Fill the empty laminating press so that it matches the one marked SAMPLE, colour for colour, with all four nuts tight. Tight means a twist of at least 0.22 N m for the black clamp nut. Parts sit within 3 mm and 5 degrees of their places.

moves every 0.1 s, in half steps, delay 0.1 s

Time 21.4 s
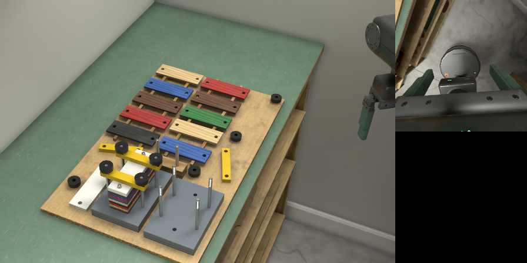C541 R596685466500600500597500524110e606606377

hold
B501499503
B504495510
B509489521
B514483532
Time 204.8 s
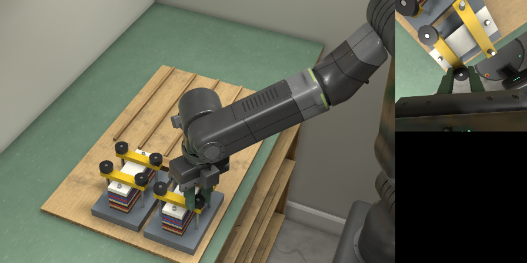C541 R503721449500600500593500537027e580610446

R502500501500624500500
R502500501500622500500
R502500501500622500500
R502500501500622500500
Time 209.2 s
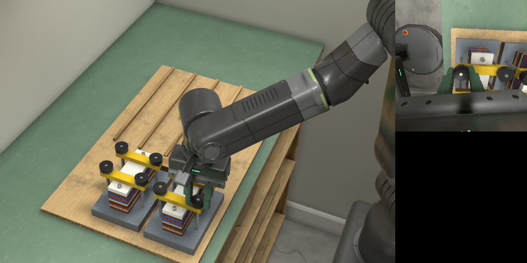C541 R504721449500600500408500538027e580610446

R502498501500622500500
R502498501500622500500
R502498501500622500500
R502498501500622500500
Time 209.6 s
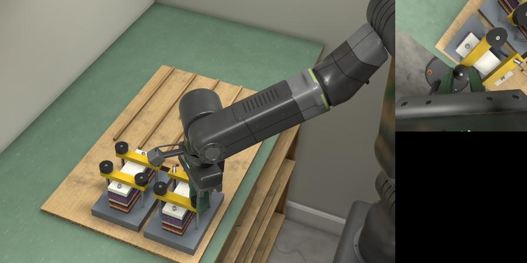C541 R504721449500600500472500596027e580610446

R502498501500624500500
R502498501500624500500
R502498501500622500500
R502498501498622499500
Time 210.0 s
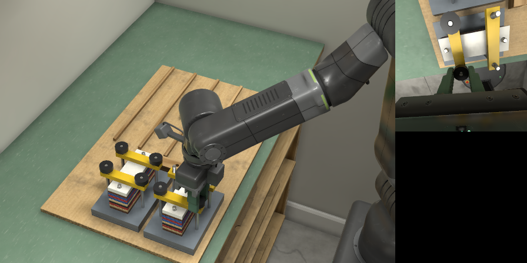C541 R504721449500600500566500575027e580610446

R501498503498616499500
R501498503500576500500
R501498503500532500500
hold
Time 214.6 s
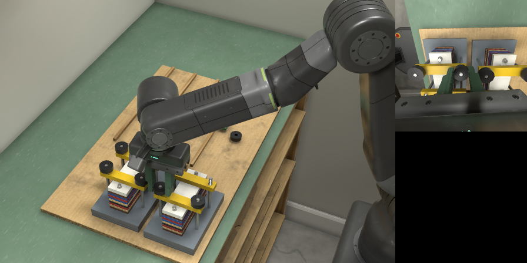C541 R484721457500600500415500553027e564617448

R502498501500620500500
R502498501500620500500
R502498501500622500500
R502498501500622500500
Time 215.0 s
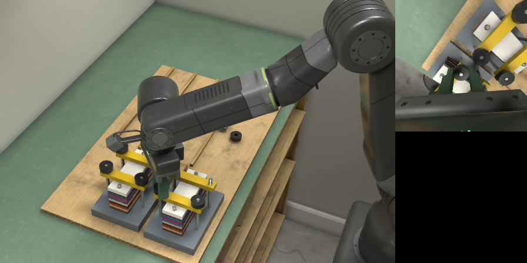C541 R484721457500600500474500597027e564617448

R502498501500622500500
R502498501500614500500
R502498501500574500500
R502498501500532500500
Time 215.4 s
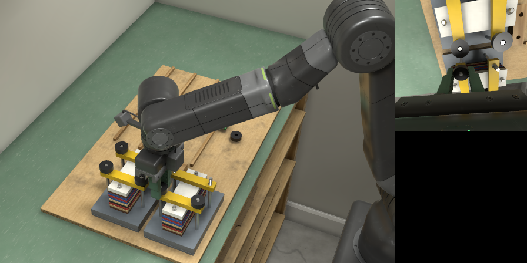C541 R484721457500600500554500584027e564617448

hold
hold
R502498501500506500510
R502498501500504500509
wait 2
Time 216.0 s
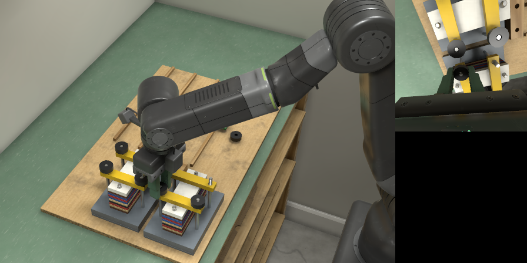C541 R484721457500600500556500583027e564617448

hold
hold
R504496502
R504482500
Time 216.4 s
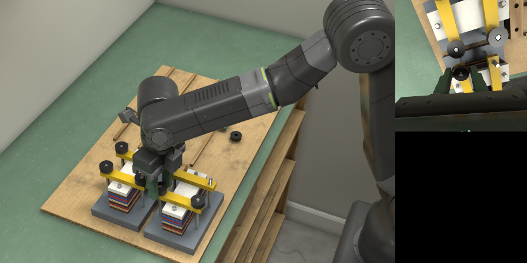C541 R484721457500600500557500582036e564617448

R504464502
R506454506500496500500
R512454516500486500507
R528474541500466500500
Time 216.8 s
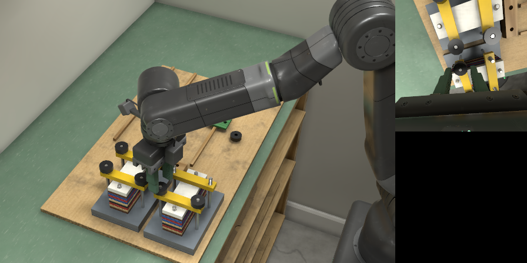C541 R485714458500600500555500583036e568615448

R545498568500444500500
R559516592500422500500
R567522606500408500500
R572526613502404501500
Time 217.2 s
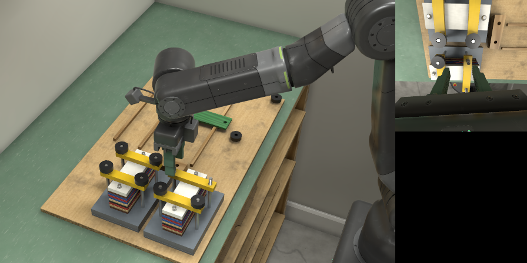C541 R495714474500600500513500599043e575612454

R572526613502402501500
R573526611500402500500
R572526610501402498500
R571528612503404499500
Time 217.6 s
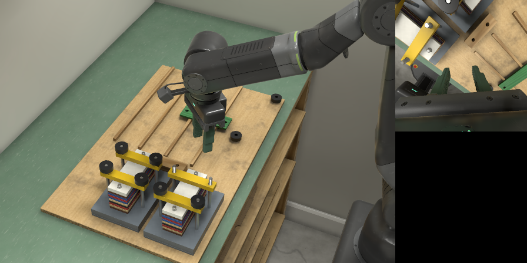C541 R510720497500600499445501583043e579611462

R572532610502404501500
R567542603502410501500
R559552592503422499500
R540554561503446499500
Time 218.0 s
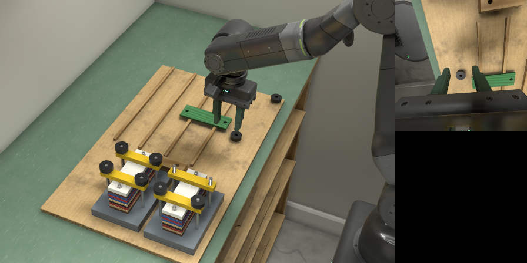C541 R524728520500600499405500531043e578613472

R520546529502472501500
R507526508502490501500
R504508502
hold
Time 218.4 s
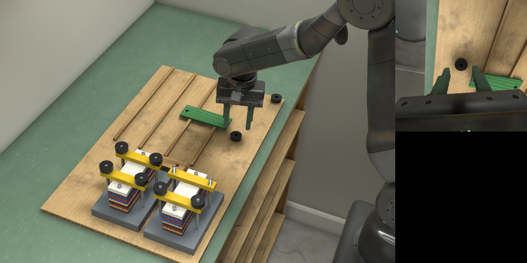C541 R528736526500600500401500512043e575615476

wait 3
R499498497
hold
R499500497
hold
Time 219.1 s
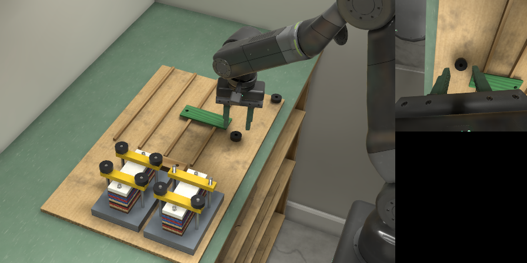C541 R528736526500600500401500512043e575615476

hold
R501498498
R501498498500484500500
R501500498500458500500
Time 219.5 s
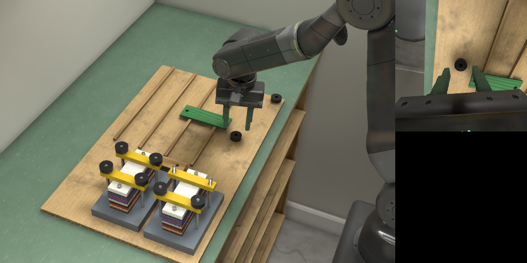C541 R528736526500600500401500511043e575615476

R501506498500436500500
R503518499500422500500
R503530499500434500500
R503538499500466500500
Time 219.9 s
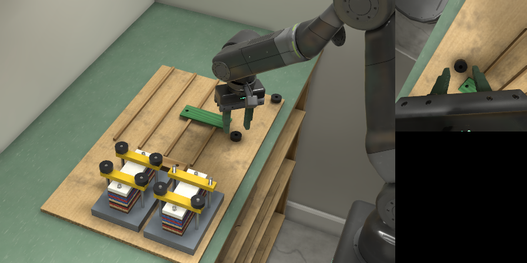C541 R528740526500600500408500460043e573616477

R501536498
R502526496
R502512496500502500474
R501502498
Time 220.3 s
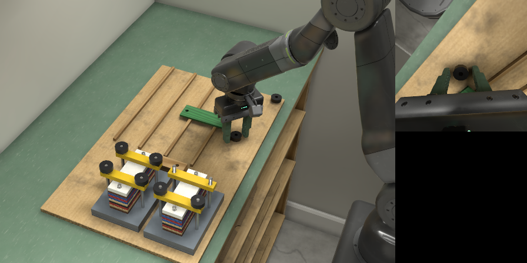C541 R528745525500600500410500457043e569618479

hold
hold
hold
hold
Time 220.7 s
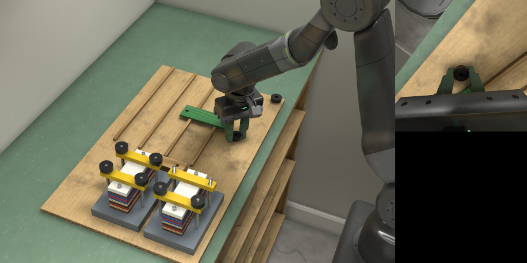C541 R528745526500600500410500457027e569618479

R498490495500498500500
R491474484500492500500
R476456461502482501500
R455442432500470500500
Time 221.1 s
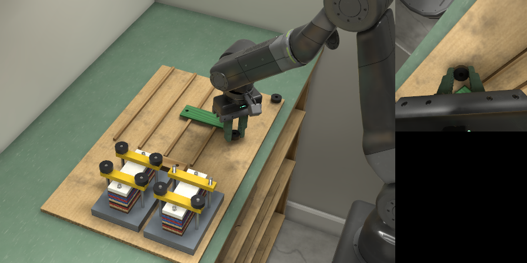C541 R525741522500600500413500451027e571616475

R440436410500460500500
R434436400500456500500
R432436399500456500500
R432436399498454499500
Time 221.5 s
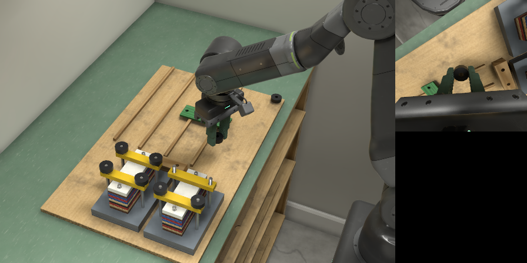C541 R511727502500600501432501427027e575613463

R431436398497454501500
R431436398497454501500
R437442403497456501500
R443452414498460499500
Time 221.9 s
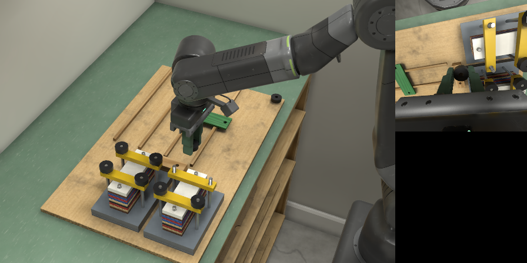C541 R497714481500600500459500409027e575612456

R457478437500472500500
R477512467499486502500
R493526492
hold
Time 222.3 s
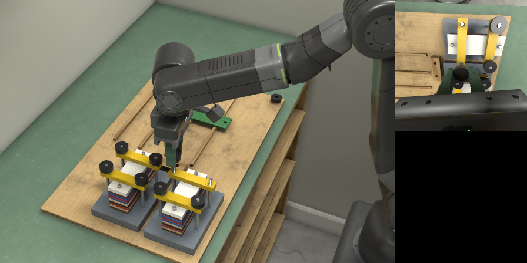C541 R491714472500600500472500404027e571614453

R502502501500500500500
hold
hold
hold
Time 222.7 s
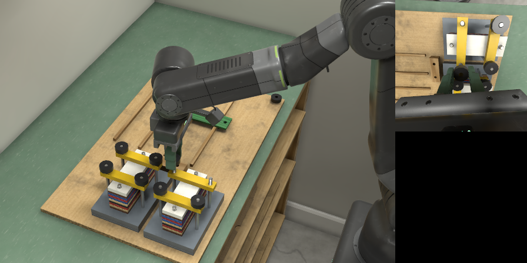C541 R491715472500600500472500404027e571614453

hold
R505498503
hold
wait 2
R503506499500498500500
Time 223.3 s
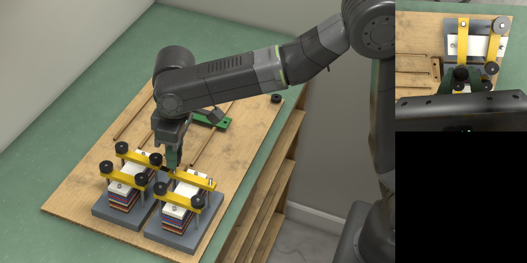C541 R491715473500600500472500404027e571614453

R504514497
R503518499500498500500
R503518499
R502516501
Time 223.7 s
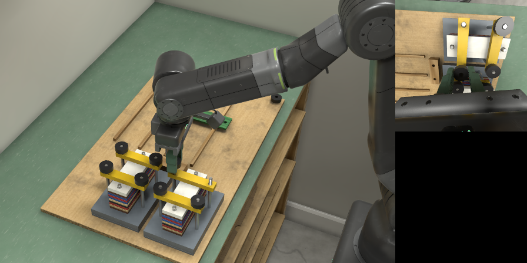C541 R491718472500600500473500404027e569614453

R502514501500508500500
R502508501500550500500
R503502499500594500500
R503502499500618500500
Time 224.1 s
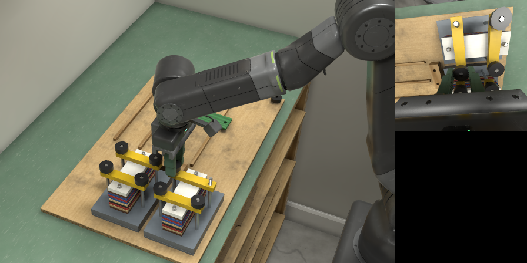C541 R491720472500600500451500413027e568615453

R503502499500624500500
R503502499500624500500
R503502499500624500500
R503502499500624500500
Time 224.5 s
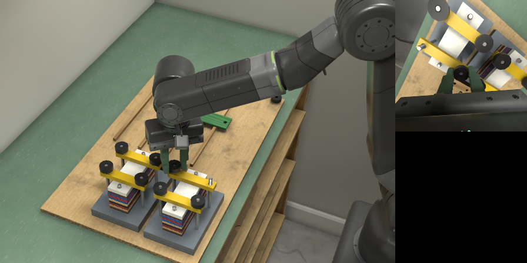C541 R491720472500600500400500494027e568615453

R503502499500624500500
R503502499500624500500
R503502499500624500500
R503502499500624500500
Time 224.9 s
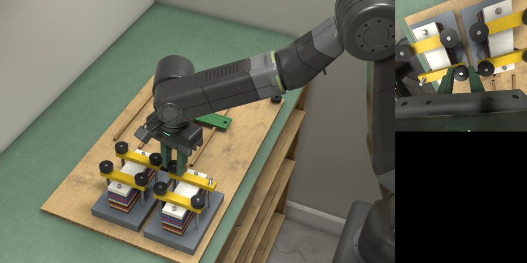C541 R491720472500600500426500567027e568615453

R503502499500624500500
R503502499500624500500
R503502499500622500500
R503502499500622500500
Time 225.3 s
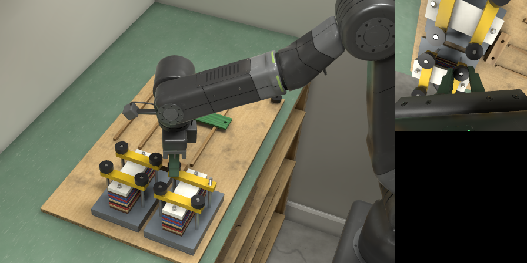C541 R491720472499600500506500600027e569615453

R503502499498624499500
R503502499498624499500
R503502499500624500500
R503502499500624500500
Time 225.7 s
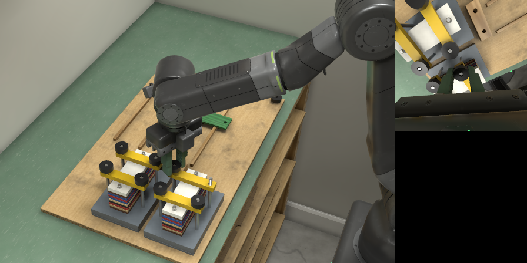C541 R491720473500600500582500558027e568615453

R503502499500624500500
R503502499500624500500
R503502499500624500500
R503502499500624500500
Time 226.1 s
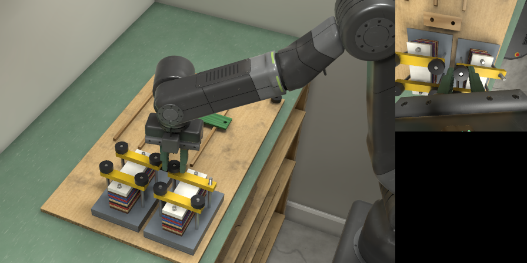C541 R491720473500600500592500461027e568615453

R503502499500624500500
R503502499499624502500
R503502499499616502510
R503502499500574500509
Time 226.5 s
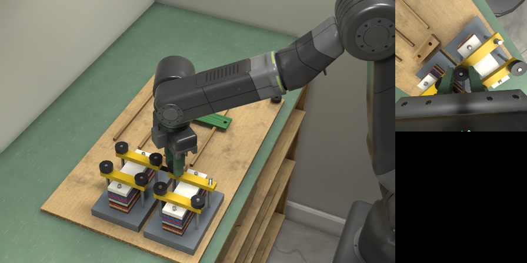C541 R491720473500600500529500404027e569615453

R503502499500528500500
hold
hold
hold
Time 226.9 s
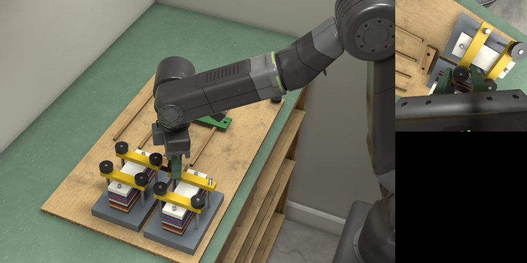C541 R491721472500600500517500401036e568615453

R503498499500492500500
R503498499500450500500
R502496501500406500500
R502496501500384500500
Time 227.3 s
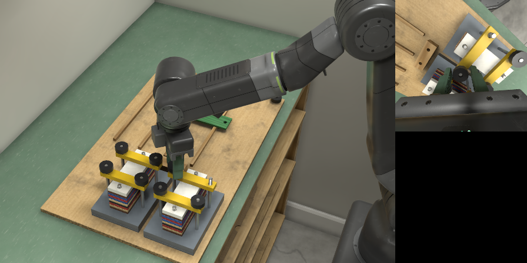C541 R491721472500600500550500413036e568615453

R502496501500378500500
R500498500500376500500
R500498500500378500500
R503500499500378500500
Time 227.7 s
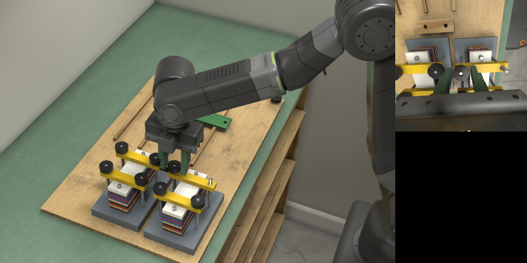C541 R491720472500600500597500474036e568615453

R503498499500378500500
R503498499500378500500
R502498501500378500500
R502500501500378500500
